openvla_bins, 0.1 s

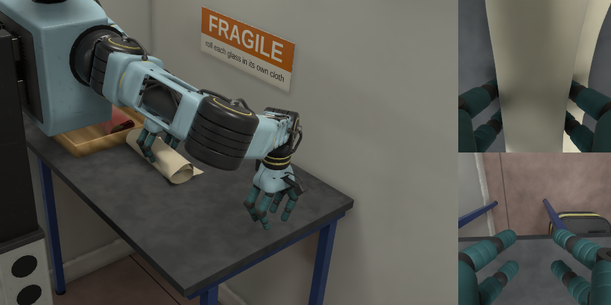R 89 137 1259, -5 86 50, -78 28 -56, 35, tips 18 -25 131, 19 25 131, -19 25 131, -19 -25 131. L -206 0 1706, -5 87 50, 80 -27 54, 45, tips 18 29 131, 19 -33 131, -19 -32 131, -19 29 131. Base. Camera 896, 5 -86 -50

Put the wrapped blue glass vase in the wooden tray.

128 128 128 128 128 128 79 128 128 128 128 128 128 128 128 128 128 128 128 129 115 120 128 128 128 69 128 128 128 128 128 128 128 128 128 128 128 128 128 128 128
